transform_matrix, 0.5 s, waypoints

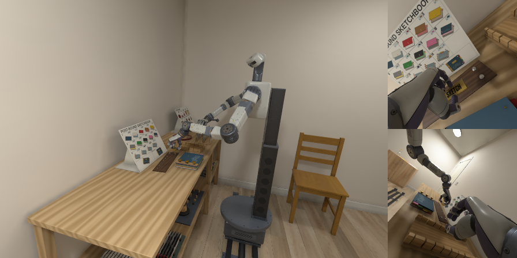R 480 -39 161, 12 64 -76, 13 75 65, 14, tips 15 32 124, 24 62 125, 7 61 125, -10 40 66, -21 39 59. L 572 344 81, 0 0 -100, -100 -5 0, 11, tips 19 -28 108, 19 -64 108, 6 -44 64, -10 -41 58, -22 -41 52. Base. Camera 41 1583 590, 29 -92 -25, -95 -31 5
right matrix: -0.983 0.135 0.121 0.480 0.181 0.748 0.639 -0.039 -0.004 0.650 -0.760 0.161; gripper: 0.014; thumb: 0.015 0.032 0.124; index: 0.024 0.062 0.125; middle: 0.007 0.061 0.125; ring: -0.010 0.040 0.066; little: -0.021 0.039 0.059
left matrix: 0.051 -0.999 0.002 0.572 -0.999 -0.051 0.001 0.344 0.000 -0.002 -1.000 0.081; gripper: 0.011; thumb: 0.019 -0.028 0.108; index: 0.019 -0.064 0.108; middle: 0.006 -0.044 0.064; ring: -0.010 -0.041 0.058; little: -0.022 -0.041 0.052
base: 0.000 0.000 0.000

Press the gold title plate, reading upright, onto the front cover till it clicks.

right matrix: -0.983 0.135 0.122 0.480 0.182 0.748 0.638 -0.038 -0.005 0.650 -0.760 0.161; little: -0.021 0.040 0.059
left matrix: 0.043 -0.999 0.000 0.473 -0.999 -0.043 0.000 0.338 0.000 0.000 -1.000 0.078; gripper: 0.000; thumb: 0.021 -0.051 0.094; index: 0.022 -0.043 0.094; middle: 0.006 -0.045 0.063; ring: -0.011 -0.042 0.056; little: -0.021 -0.041 0.051
